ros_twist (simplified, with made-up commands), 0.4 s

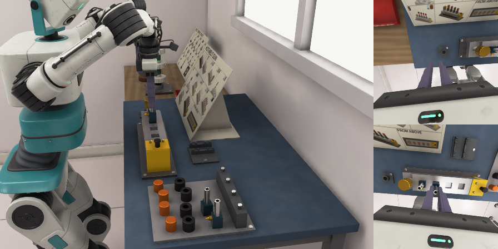R 373 -22 150, 0 0 -100, -7 -100 0, 14. L 353 284 180, 0 0 -100, 7 -100 0, 21. Base. Camera 294 -1216 627, 15 89 -43, 99 -17 -1

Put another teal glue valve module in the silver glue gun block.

right_twist: {linear: {x: 0.000, y: 0.000, z: -0.028}, angular: {x: 0.00, y: 0.00, z: 0.02}}
right_gripper: {position: 0.000}
left_twist: {linear: {x: 0.000, y: 0.000, z: 0.000}, angular: {x: 0.00, y: 0.00, z: 0.00}}
left_gripper: {position: 0.021}
cmd_vel: {linear: {x: 0.000, y: 0.000}, angular: {z: 0.000}}
